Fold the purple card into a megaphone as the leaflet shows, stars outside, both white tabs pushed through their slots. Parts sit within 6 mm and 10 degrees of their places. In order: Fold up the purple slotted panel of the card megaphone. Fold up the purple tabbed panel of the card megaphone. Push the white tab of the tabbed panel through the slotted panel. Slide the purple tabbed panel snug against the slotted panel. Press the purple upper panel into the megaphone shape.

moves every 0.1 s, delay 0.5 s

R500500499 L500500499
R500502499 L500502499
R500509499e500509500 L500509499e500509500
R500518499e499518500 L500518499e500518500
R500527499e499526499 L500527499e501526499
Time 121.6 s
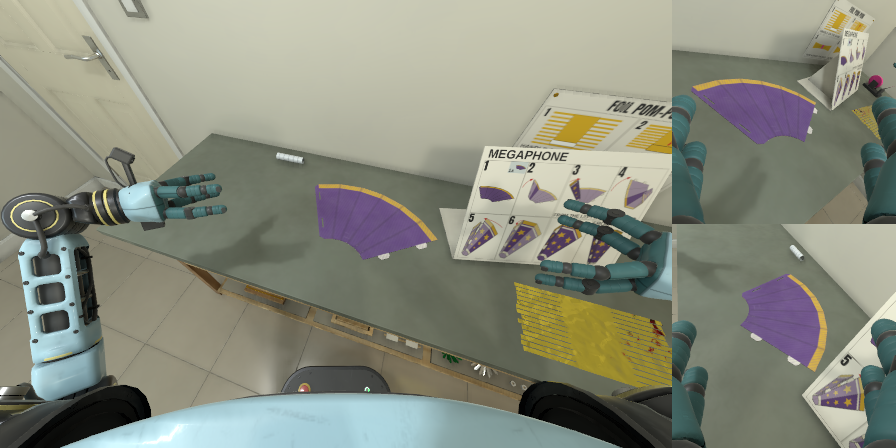C553 R590575295431537563563487577112t519434631i519566631m481566631r481434631e598604211 L441578327586522546551456426112t519566631i519434631m481434631r481566631e406609240 E500553

R500530499e498528499 L500530499e501528499
R499528499e499528499 L500528499e501528499
R499522499e502526501 L499522499e498526502
R500513499e503517502 L499513499e498517503
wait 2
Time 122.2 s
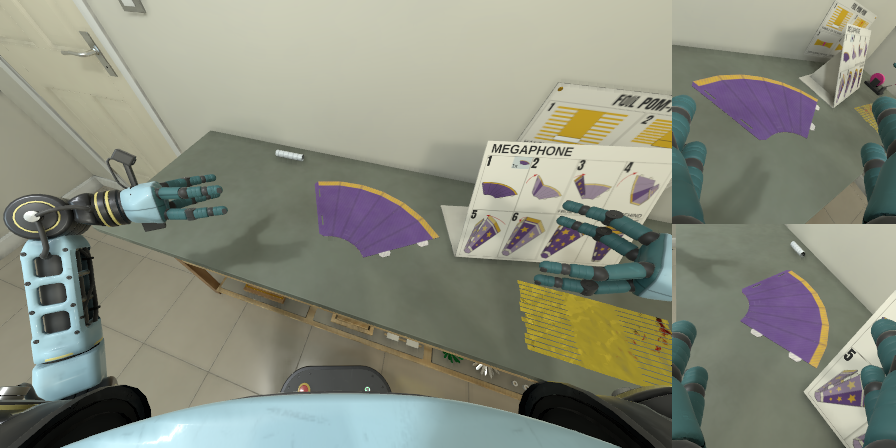C553 R590575295431537563563487577112t519434631i519566631m481566631r481434631e597604210 L441579327586522546551456426112t519566631i519434631m481434631r481566631e406610239 E500553

L500500499
hold
hold
E500494
E501478
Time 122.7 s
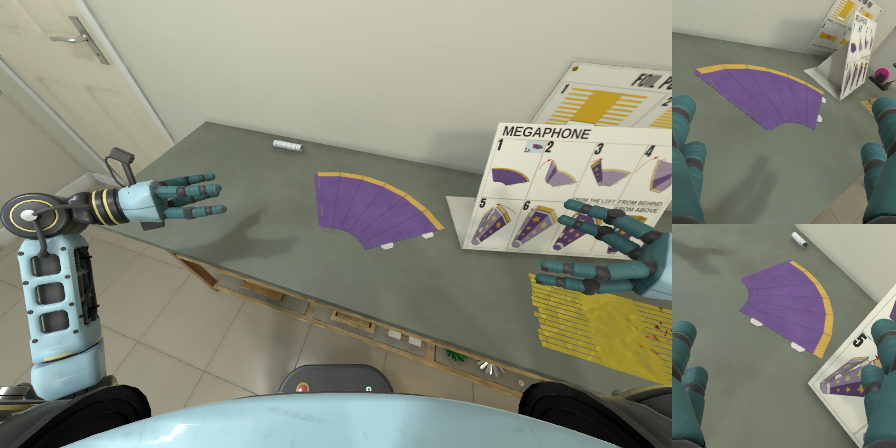C553 R590574295431537563563487577112t519434631i519566631m481566631r481434631e598604211 L441578327586522546551456426112t519566631i519434631m481434631r481566631e406609240 E500553

E502462
E502458
hold
hold
hold
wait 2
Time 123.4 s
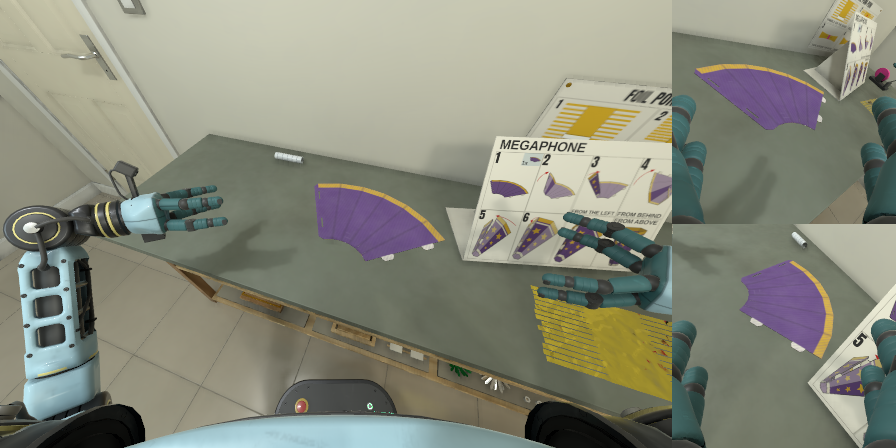C550 R590576294432537563563487576112t519434631i519566631m481566631r481434631e598605209 L442580326586522546551456426112t519566631i519434631m481434631r481566631e406611239 E500549

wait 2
B500502497
B501508486
B502519469
B503529452
B504537440
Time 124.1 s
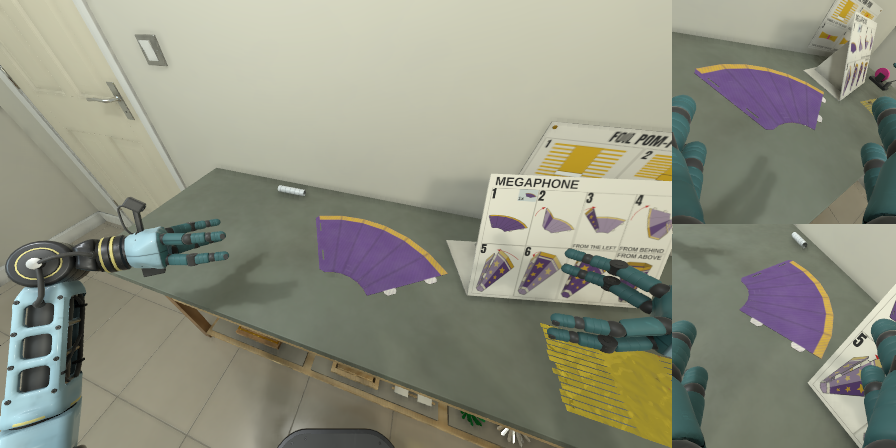C544 R590578292432537563564487576112t519434631i519566631m481566631r481434631e598608208 L442582325586522545550456426112t519566631i519434631m481434631r481566631e406613238 E500543

B505540433
B505540433
B505536440
B503529452
R501500500 B502519469
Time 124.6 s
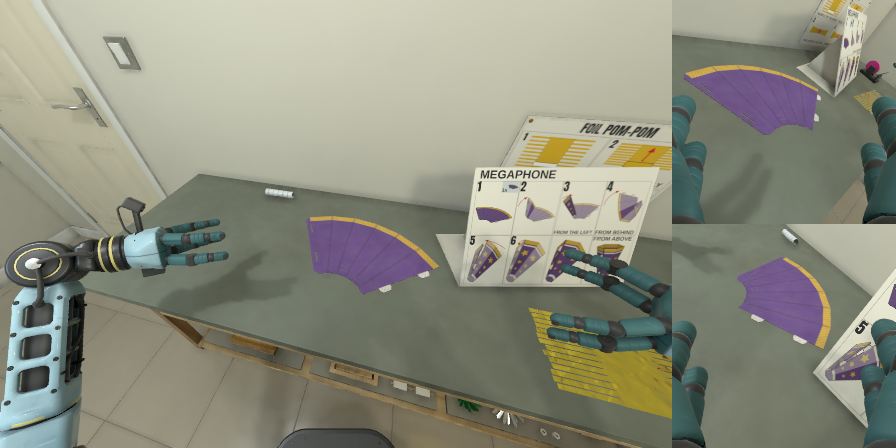C544 R590578292432537563564487576112t519434631i519566631m481566631r481434631e599608210 L442582325586522545550456426112t519566631i519434631m481434631r481566631e407613236 E500543

B501508487
hold
hold
hold
hold
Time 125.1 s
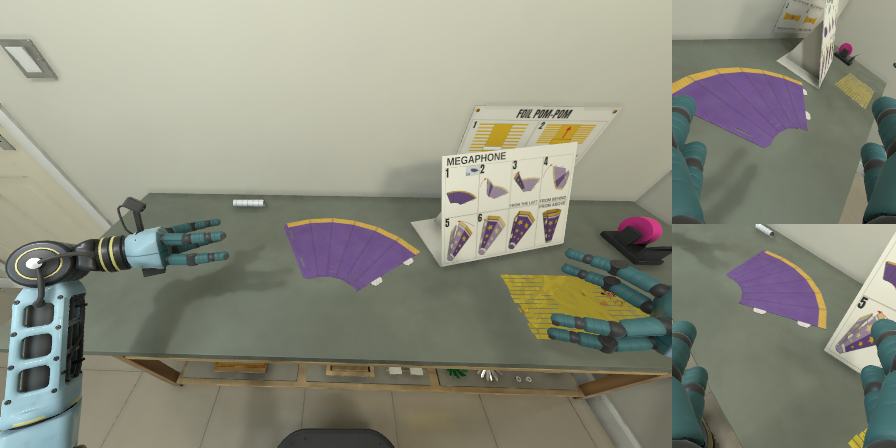C544 R591578292432537563564487576112t519434631i519566631m481566631r481434631e600608209 L442582325586522545550456426112t519566631i519434631m481434631r481566631e408613237 E500543

hold
hold
R500500499
hold
hold
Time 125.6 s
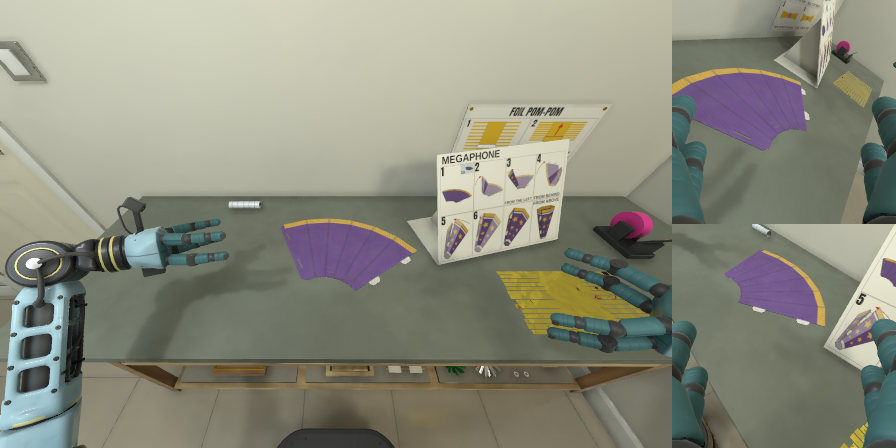C544 R590578292432537563564487576112t519434631i519566631m481566631r481434631e597608208 L442582325586522545550456426112t519566631i519434631m481434631r481566631e406613238 E500543

hold
L502496499500500498500
L507488500499501492500e499499501
L514475500498502484500e497498502
L519461501495504475500e494496504
L522447500491505465500e493495505
L521436500486508456500e492494506
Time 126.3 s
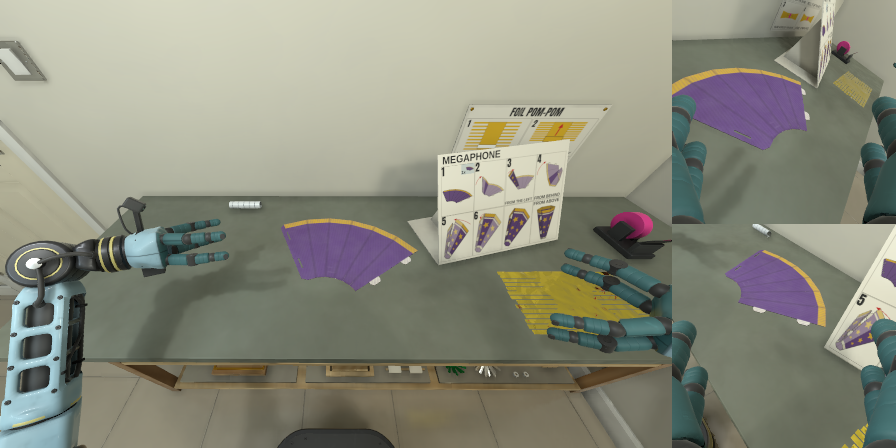C544 R590578292432537563564487576112t519434631i519566631m481566631r481434631e598608208 L442582325586522545550456426112t519566631i519434631m481434631r481566631e406613238 E500543

L516428501478510447500e492493506
L506426505469514440500e491492507
L495431514459517434500e491492507
L485443528449520431500e490491508
L479463544440521430500e488489508
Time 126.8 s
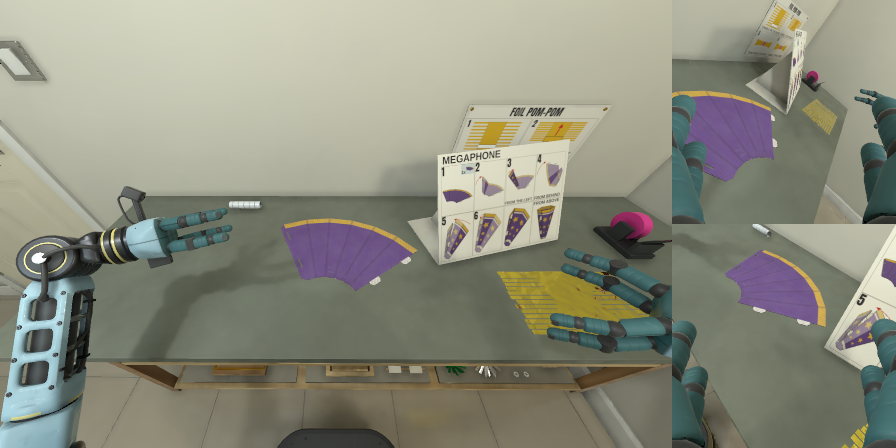C544 R590578292432537563564487576112t519434631i519566631m481566631r481434631e598608208 L448570325591502541535441427112t519566631i519434631m481434631r481566631e404612240 E500543

L479491558432520433500e486486508
L484522565426517437500
L492545564423514442500
L498558555425510447500
L503565542427506452500
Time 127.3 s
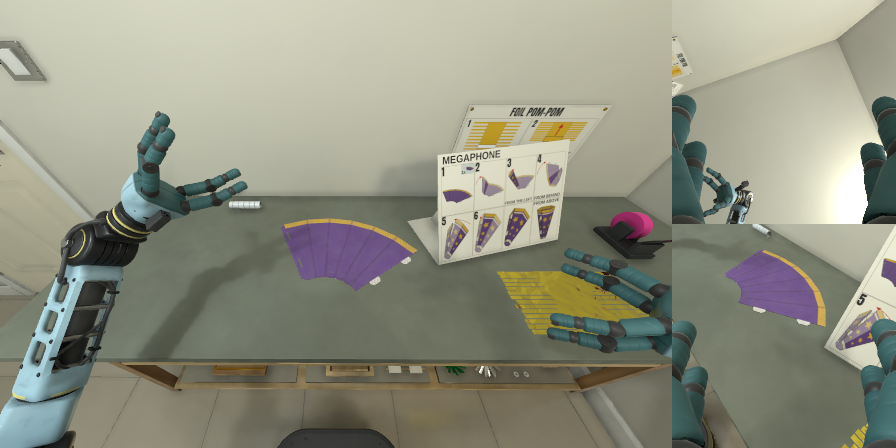C544 R590578292432537563564487576112t519434631i519566631m481566631r481434631e598608208 L450539329575446538457416466112t519566631i519434631m481434631r481566631e399608243 E500543

L506571527429502456500e488478518
L510574512430499456500e490478520
L514573498431495456500e492479521
L516567486435492460500e494479521
L515557478441490467500e495480520
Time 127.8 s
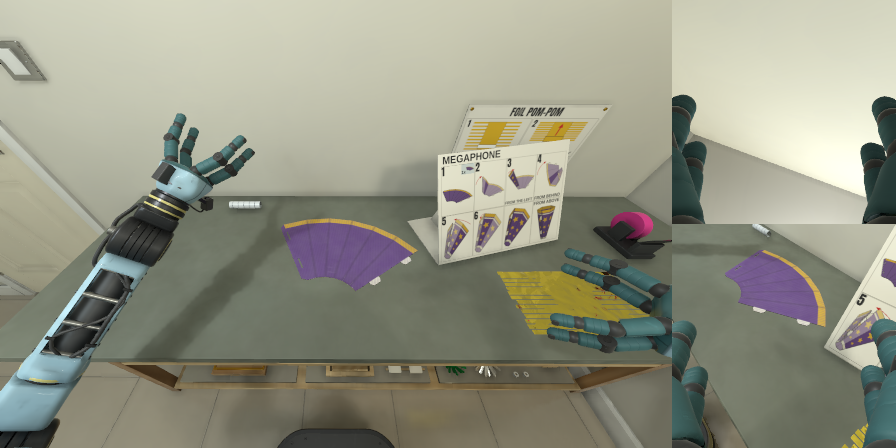C544 R590578292432537563564487576112t519434631i519566631m481566631r481434631e598608208 L444546356539458582409495540112t519566631i519434631m481434631r481566631e393601248 E500543

L512546473449490475500e496483516
L508534474459490482500e497486513
L505523479471492489500e498490509
L502513486482495494500
hold
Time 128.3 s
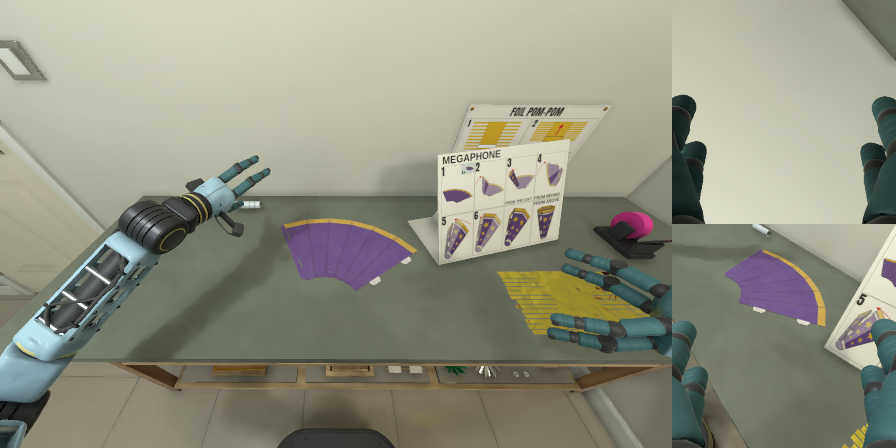C544 R590578292432537563564487576112t519434631i519566631m481566631r481434631e598608208 L448578362533529590436577498112t519566631i519434631m481434631r481566631e390593255 E500543

hold
L500500499
hold
hold
hold
